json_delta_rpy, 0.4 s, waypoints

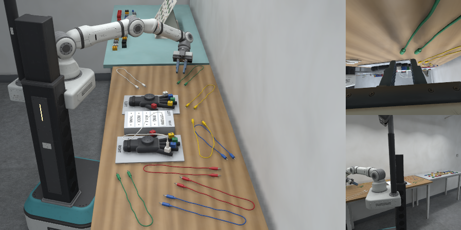R 432 -516 52, -82 -7 -57, 8 -100 0, 28. Base. Camera -1698 -1009 1051, 84 21 -51, 25 -97 1

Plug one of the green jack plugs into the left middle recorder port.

{"arm": {"position": {"x": -45.3, "y": -3.7, "z": -36.1}, "rotation": {"roll": 0.0, "pitch": 0.0, "yaw": 0.5}}, "base": {"forward": 0.1, "left": 0.0, "turn_left": 0.0}}
